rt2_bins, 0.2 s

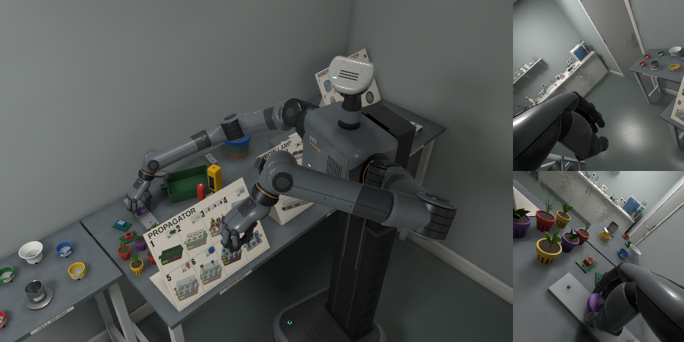R 625 -527 42, 0 0 -100, 96 28 0, 29, tips 17 24 123, 26 69 124, 6 68 124, -13 40 62. L 548 213 518, 1 0 -100, -100 -1 -1, 16, tips 17 -31 123, 25 -63 125, 6 -63 124, -13 -41 67. Base. Camera 880 896 1366, -38 -67 -64, -87 50 -1

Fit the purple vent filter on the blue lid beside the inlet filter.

0 128 128 142 128 127 120 218 128 129 127 128 128 128 128 128 128 128 128 127 128 128 128 128 128 128 214 128 128 128 128 128 128 128 128 128 128 128 128 128 128 128
